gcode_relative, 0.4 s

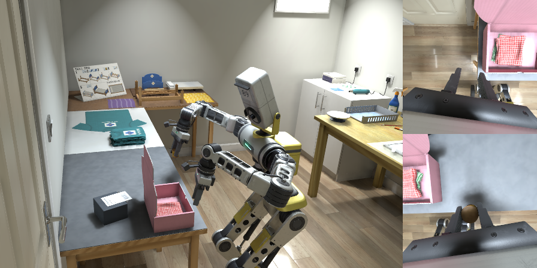R 417 -211 167, 31 7 -95, 20 -98 0, 33. L 429 249 179, 26 0 -97, -18 -98 -5, 40. Base. Camera 772 1433 955, -27 -89 -38, -96 27 4

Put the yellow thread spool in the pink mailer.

T1 G91 G1 X23.1 Y65.7 Z-9.7 A1.1 B-1.0 C25.2 S24.2
T2 G91 G1 X51.1 Y23.2 Z15.5 A4.4 B7.6 C-24.7 S37.1
